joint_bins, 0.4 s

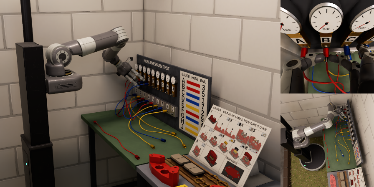R joints -1 76 62 87 83 -84 43, 725 358 238, 70 -10 -71, -15 -99 0, 9, tips 0 -19 159, 30 94 177, 0 13 160, -30 95 176. Torso joints 987. Base. Camera -510 -1946 830, 47 85 -26, 88 -48 -1

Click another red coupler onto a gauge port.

128 130 129 124 127 129 124 0 128 128 128 128 128 128 128 128 128 128 128 128 129 128 128 128
